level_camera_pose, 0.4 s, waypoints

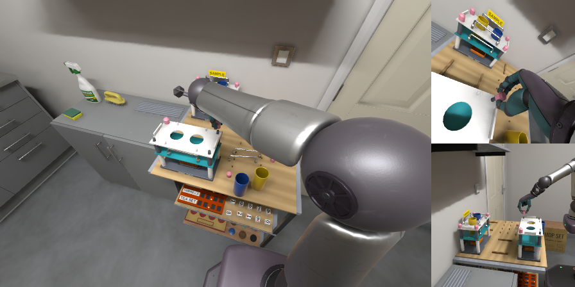R 8 439 491, 1 100 4, 44 -4 90, 14, tips 15 31 123, 24 59 125, 6 61 125, -10 43 56, -22 42 51. Base. Camera 1517, 0 75 66, 100 0 0
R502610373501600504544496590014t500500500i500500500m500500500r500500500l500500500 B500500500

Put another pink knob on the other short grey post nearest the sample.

R502616373501600505545496589000t501512496i499494498m500493497 B500501500
